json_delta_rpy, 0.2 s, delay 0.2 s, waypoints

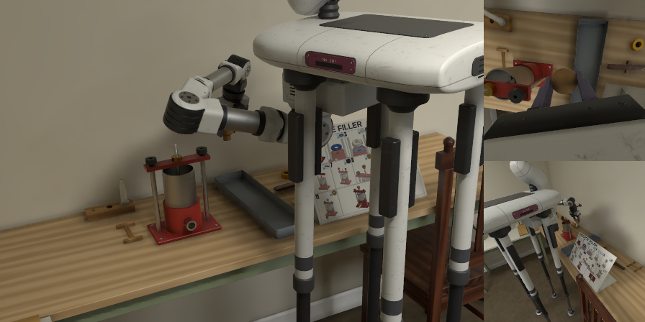R 583 12 280, 30 2 -95, 2 -100 -2, 44. Base. Camera -789 1124 894, 70 -60 -38, -66 -75 -5

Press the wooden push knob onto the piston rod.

{"arm": {"position": {"x": 2.4, "y": 117.3, "z": 38.2}, "rotation": {"roll": -0.4, "pitch": -2.3, "yaw": 13.0}, "grip": 0.31}, "base": {"forward": -0.3, "left": 0.0, "turn_left": 0.0}}
